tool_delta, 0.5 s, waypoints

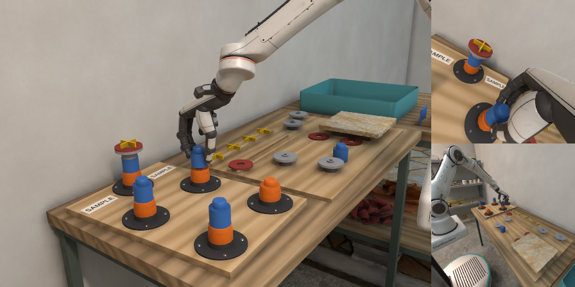R -62 423 1107, 0 100 -1, -68 0 73, 41, tips 22 32 177, 34 96 178, 9 94 178, -15 61 79, -31 60 72. Base. Camera 1355, -1 34 94, 100 4 0

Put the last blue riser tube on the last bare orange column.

R442473443499500489529t500487499i500517500m500519500r500497508l501497506 B500500500
